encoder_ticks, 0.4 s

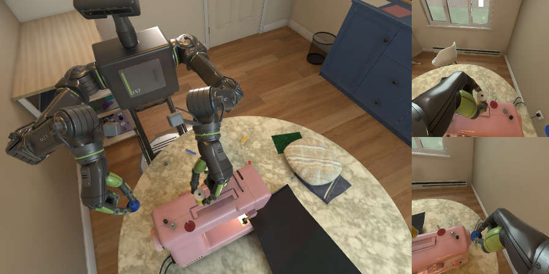R joints 93 34 -60 91 54 -97 91, 605 -161 391, 28 36 -89, 80 -61 0, 3, tips 15 34 125, 15 61 126, 7 44 65, -10 42 57, -22 42 52. L joints 85 8 -42 70 39 -86 76, 664 3 398, 22 -57 -79, -93 -36 1, 11, tips 14 -29 124, 15 -65 125, 6 -45 63, -10 -43 56, -22 -42 51. Torso joints 357. Base. Camera 833 -36 884, -53 21 -82, 42 90 -5
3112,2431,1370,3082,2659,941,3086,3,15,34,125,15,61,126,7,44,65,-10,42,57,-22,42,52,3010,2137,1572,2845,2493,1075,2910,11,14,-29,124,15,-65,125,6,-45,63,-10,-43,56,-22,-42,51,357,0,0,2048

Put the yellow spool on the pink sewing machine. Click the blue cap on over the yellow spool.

3111,2422,1367,3075,2654,944,3089,0,15,42,122,17,52,124,6,44,65,-11,42,57,-21,42,52,3021,2106,1559,2802,2470,1096,2917,0,17,-48,118,18,-46,118,6,-45,62,-10,-43,56,-21,-41,52,357,0,0,2048
